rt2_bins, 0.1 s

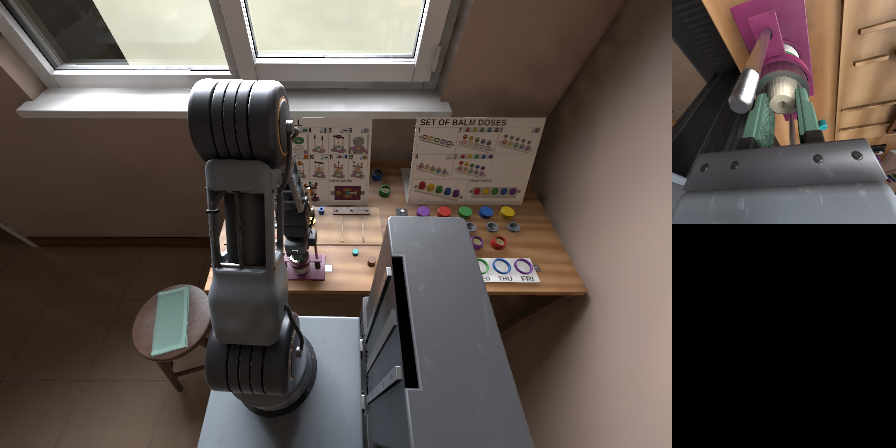R 49 -317 839, 0 -1 -100, -5 -100 1, 26. Base. Head -89 54. Camera -59 94 1547, 1 -58 -81, -100 -2 0

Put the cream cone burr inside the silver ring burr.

0 128 128 127 128 128 128 210 128 128 128 128 128
